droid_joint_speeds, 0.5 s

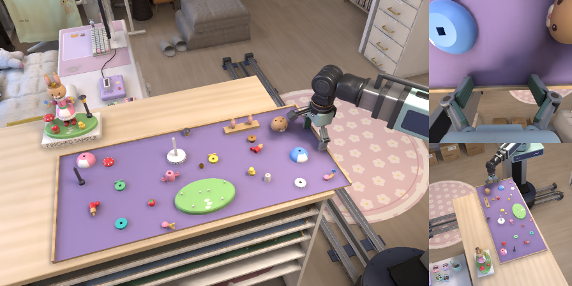R joints 53 90 25 25 0 -90 -52, 361 -405 851, 1 0 -100, -1 -100 0, 96. Torso joints 591. Base. Camera 874 296 1669, -17 -68 -71, -96 28 -4

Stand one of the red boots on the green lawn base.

[0.00, 0.00, 0.001, 0.001, 0.00, 0.00, 0.00, 0.00, 0.000, 0.000, 0.000, -0.002]
